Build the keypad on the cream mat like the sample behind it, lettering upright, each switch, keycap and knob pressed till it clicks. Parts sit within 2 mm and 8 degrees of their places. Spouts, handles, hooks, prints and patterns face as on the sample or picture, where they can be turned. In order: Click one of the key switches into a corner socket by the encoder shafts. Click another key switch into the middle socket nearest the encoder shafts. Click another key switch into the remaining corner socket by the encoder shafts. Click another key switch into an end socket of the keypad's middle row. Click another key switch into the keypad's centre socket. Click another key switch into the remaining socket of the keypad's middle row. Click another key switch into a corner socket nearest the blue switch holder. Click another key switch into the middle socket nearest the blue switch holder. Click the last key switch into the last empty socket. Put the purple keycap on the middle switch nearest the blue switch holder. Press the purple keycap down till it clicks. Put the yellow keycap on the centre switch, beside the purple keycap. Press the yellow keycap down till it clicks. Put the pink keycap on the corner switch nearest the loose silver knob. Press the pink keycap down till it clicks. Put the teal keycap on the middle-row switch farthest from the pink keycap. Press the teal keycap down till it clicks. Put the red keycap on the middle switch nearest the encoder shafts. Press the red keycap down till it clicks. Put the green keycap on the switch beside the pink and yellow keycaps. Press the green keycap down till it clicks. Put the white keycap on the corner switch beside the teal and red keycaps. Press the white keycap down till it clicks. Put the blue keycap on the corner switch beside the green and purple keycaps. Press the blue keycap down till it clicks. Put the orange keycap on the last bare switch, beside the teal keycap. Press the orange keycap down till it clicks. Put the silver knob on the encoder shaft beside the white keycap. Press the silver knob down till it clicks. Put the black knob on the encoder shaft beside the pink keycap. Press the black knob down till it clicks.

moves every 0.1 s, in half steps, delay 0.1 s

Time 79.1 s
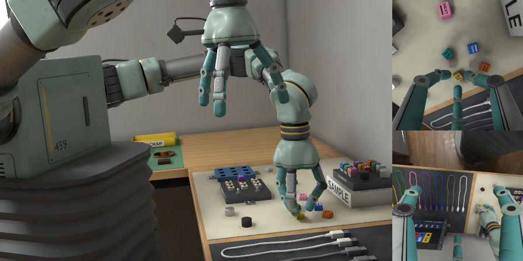C510 R513522432500600500536500593142t500418647i571541647m429541647e469477379 L546586476500600500600500506029t500522646i520488647m481489646e527506540

hold
hold
L496508500498494498500
L496518500498488498500
L496518500500488500500
hold
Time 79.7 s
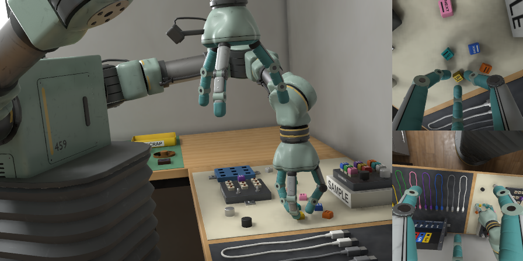C510 R513522432500600500536500593142t500418647i571541647m429541647e469477379 L546588476500600500600500509029t500522646i520488647m481489646e527507541

hold
hold
hold
Lt500495500i495503500m504502500
hold
Lt500495500i495503500m504502500
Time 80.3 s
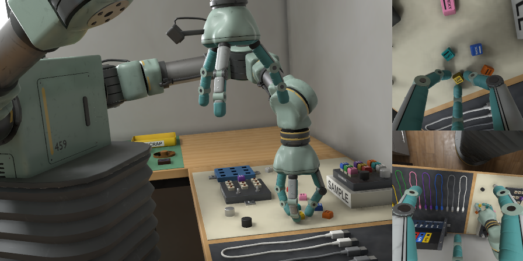C510 R513522432500600500536500593142t500418647i571541647m429541647e469477379 L546589476500600500599500511025t500520647i518489647m482490647e527508540

Lt500495500i495503499m504502500
Lt500495500i495503499m504502500
Lt500499499i497502499m502501499
Lt500496498i494504497m506503497
Lt500494497i491505495m509505495
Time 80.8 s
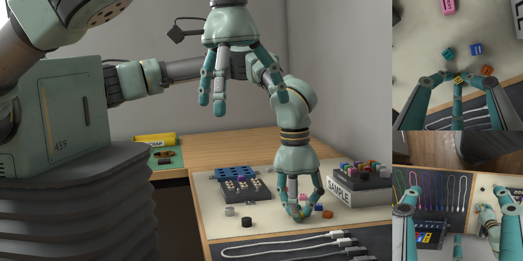C510 R513522432500600500536500593142t500418647i571541647m429541647e469477379 L546589476500600500599500511017t500516647i514492647m485492647e527508540

L498494500t500494497
L498486500m508504496
L493476509500508500500
L483472528500524500500
L469470555500546500500
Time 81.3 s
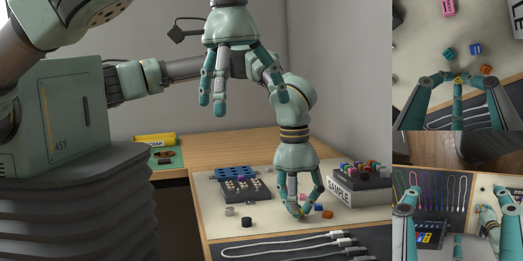C510 R513522432500600500536500593142t500418647i571541647m429541647e469477379 L545587477500600500600500507016t500515646i514492647m486492646e527507542

L458470578500568500500
L451470593500582500500
L448472599500588500500
L446474600500592500500e454472595
L446476600500592500500e448472597
